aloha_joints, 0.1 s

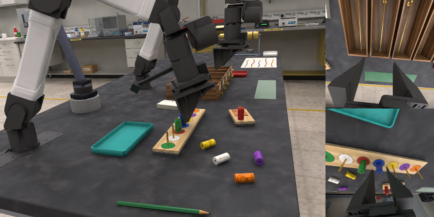R joints 31 25 91 46 89 0, 408 -88 43, 25 16 -96, -53 85 1, 34. L joints 1 26 76 80 90 0, 398 294 108, -2 0 -100, 2 100 0, 75. Camera 672 -710 287, -44 84 -31, 90 44 -7
[0.015, 0.452, 1.323, 1.389, 1.567, -0.001, 1.00, 0.542, 0.437, 1.594, 0.811, 1.557, -0.007, 0.45]

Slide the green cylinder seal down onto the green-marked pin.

[0.015, 0.452, 1.323, 1.389, 1.567, -0.001, 1.00, 0.541, 0.413, 1.544, 0.863, 1.557, -0.007, 0.45]
